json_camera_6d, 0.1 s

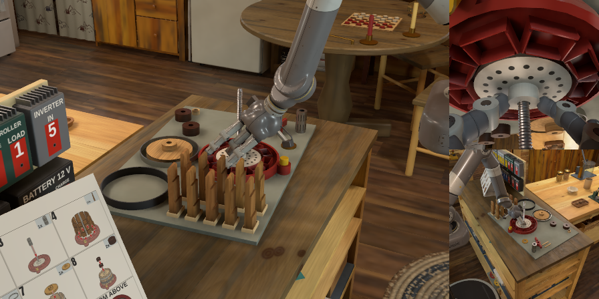R 42 -2 1607, -46 59 66, -66 27 -70, 32, tips 0 -30 175, 30 95 176, 0 26 177, -30 94 176. Base. Camera 806, 1 -89 -46
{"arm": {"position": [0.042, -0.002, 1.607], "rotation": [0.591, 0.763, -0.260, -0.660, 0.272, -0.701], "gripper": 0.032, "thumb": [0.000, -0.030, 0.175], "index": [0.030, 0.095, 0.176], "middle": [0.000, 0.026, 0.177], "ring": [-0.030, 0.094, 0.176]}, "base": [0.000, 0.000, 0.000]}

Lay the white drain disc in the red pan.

{"arm": {"position": [0.042, -0.001, 1.607], "rotation": [0.595, 0.762, -0.255, -0.658, 0.280, -0.699], "gripper": 0.032, "thumb": [0.000, -0.031, 0.175], "index": [0.030, 0.096, 0.176], "middle": [0.000, 0.027, 0.177], "ring": [-0.030, 0.094, 0.176]}, "base": [0.000, 0.000, 0.000]}
